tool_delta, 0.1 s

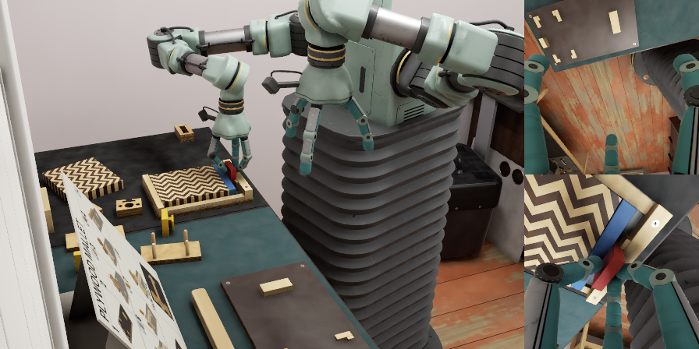R -71 753 1442, -1 100 -2, 92 1 39, 14, tips 0 -21 146, 6 10 144, -9 9 143. L 104 489 1014, 0 100 0, -61 0 80, 142, tips 0 82 147, 71 -41 147, -71 -41 147. Base. Camera 812, 0 47 88, 100 0 0

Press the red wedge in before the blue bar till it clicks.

R500499477500500500520t500496500i515504501m491502502 L500500500 B500500500
